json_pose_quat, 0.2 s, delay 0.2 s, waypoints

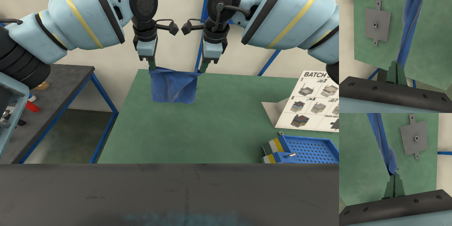R 557 -134 305, 19 -1 -98, 98 -9 19, 2. L 576 68 303, 20 -2 -98, -98 9 -20, 2. Base. Head 0 54. Camera 152 0 567, 58 0 -81, 0 -100 0
{"right": {"position": [0.557, -0.134, 0.305], "rotation": [0.069, 0.736, 0.671, 0.066], "gripper": 0.002}, "left": {"position": [0.576, 0.068, 0.303], "rotation": [0.068, -0.672, 0.733, -0.075], "gripper": 0.002}, "base": [0.000, 0.000, 0.000], "head": [-0.001, 0.951]}

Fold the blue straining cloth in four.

{"right": {"position": [0.574, -0.137, 0.294], "rotation": [0.078, 0.735, 0.670, 0.076], "gripper": 0.003}, "left": {"position": [0.598, 0.064, 0.293], "rotation": [0.052, -0.676, 0.733, -0.061]}, "base": [0.000, 0.000, 0.001], "head": [-0.003, 0.950]}
